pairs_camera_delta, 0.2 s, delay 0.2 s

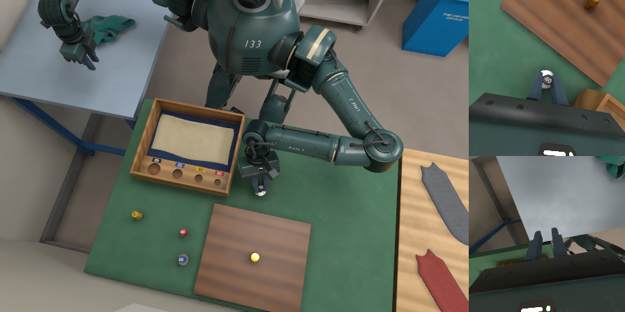R -447 -295 957, 0 32 95, 20 -93 31, 20. L 80 97 930, 11 74 67, -98 21 -7, 17. Base. Camera 961, 0 -32 -95

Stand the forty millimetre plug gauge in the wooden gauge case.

R: position x=+0 y=+0 z=+0 | L: position x=-17 y=-28 z=-69 rotation rx=+0.0 ry=+0.2 rz=+1.0 grip=-17 | base forward=+0 left=+0 turn_left=+0.0
